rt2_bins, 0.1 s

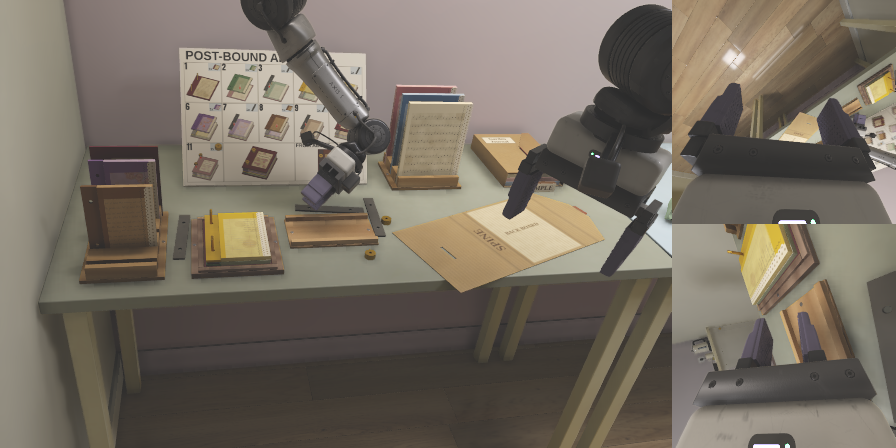R 84 -283 72, 77 -30 -57, -64 -24 -73, 34. L 473 183 389, 9 -14 -99, -24 -96 12, 94. Base. Camera 1021 177 693, -77 -33 -54, -45 89 9

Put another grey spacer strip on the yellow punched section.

0 123 129 126 120 138 129 163 128 128 128 128 128 128 0 128 128 128
